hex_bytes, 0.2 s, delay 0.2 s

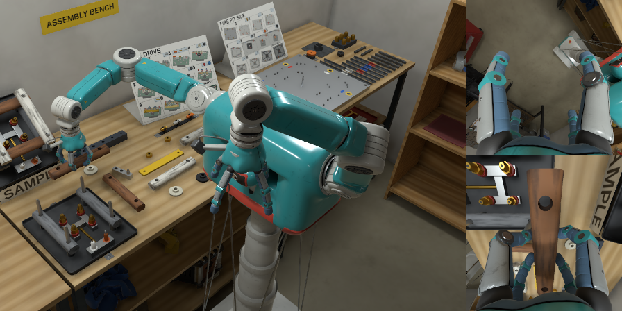R -460 1076 1292, 0 100 0, -3 0 100, 47, tips 0 -29 122, 32 0 123, 0 32 122, -29 0 122. L 56 664 735, -1 100 0, -72 0 69, 126, tips 0 73 123, 73 0 123, 0 -73 123, -73 0 123. Base. Camera 1240, 4 62 79, 100 -6 0

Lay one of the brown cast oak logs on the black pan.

8CE65B7CE800800800BDC800800800800800800800800800800800800804800801800800800000800800800800800800800800800800800800800800800
